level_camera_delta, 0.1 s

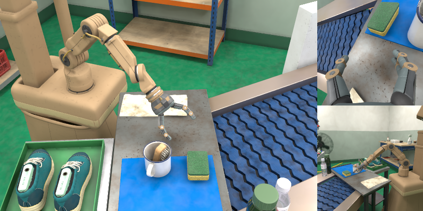R 45 796 811, 60 67 -44, -78 36 -52, 95, tips 0 -55 122, 10 54 123, -10 54 123. Camera 1586, -2 65 76, 100 3 0

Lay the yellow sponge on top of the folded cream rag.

R519499484482505503499t500500500i500499500m500499500
